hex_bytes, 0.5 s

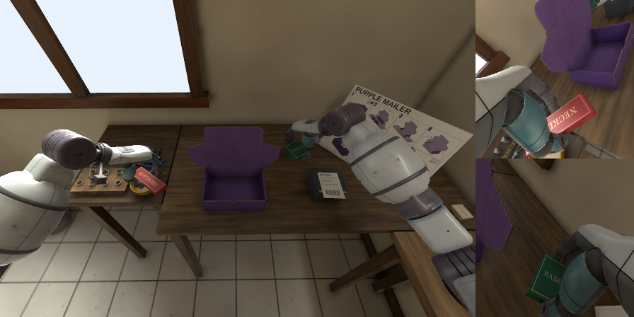R 241 603 583, 1 100 2, -48 -1 88, 79, tips 21 10 154, 30 108 155, 6 109 155. L -303 574 417, 1 100 1, -63 1 -77, 39, tips 22 -26 153, 30 -85 155, 6 -85 154. Base. Head 0 49. Camera 727, 0 75 66, 100 0 0

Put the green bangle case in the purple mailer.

B9A3676047F78063E6761800800800800800800800800800800800800800800800CBB800800800800800800800800800800800800800800
